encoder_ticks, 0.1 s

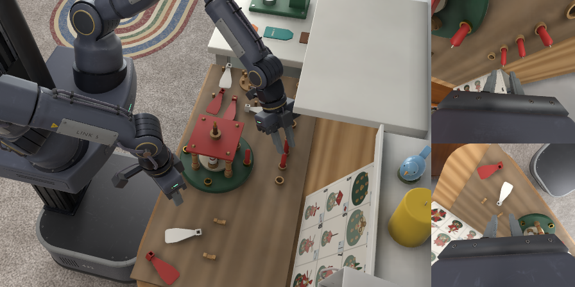R joints 18 17 21 116 -38 45 -23, 424 -241 193, 17 0 -99, -76 64 -13, 26. L joints -6 59 11 74 -30 30 -11, 650 18 115, 36 -30 -88, 65 76 0, 28. Torso joints 451. Base. Camera 672 -711 1106, -17 56 -81, 97 25 -3
2253,2238,2291,3367,1615,2565,1783,26,1980,2715,2175,2888,1712,2388,1928,28,451,0,0,2048

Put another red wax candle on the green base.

2295,2201,2225,3401,1651,2523,1928,26,1980,2715,2175,2889,1712,2388,1929,28,451,0,0,2048
